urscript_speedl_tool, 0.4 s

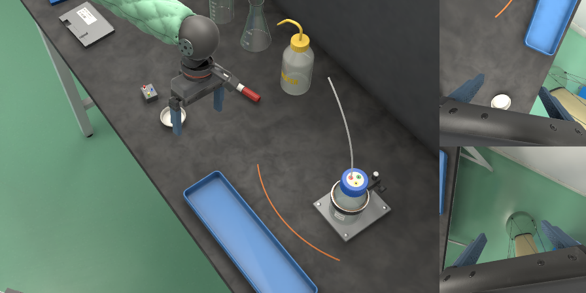R -315 817 183, 0 100 0, -34 0 -94, 110. L -89 1085 756, -6 97 -24, -72 -21 -66, 110. Camera 2007, -3 85 53, 100 4 0

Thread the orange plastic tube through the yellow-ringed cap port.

speedl(in_tool([0.000, 0.000, 0.000, 0.00, 0.00, 0.00]), a=5) # right
rq_move(0) # right
speedl(in_tool([0.112, -0.014, 0.059, 0.03, -0.08, 0.37]), a=5) # left
rq_move(0) # left
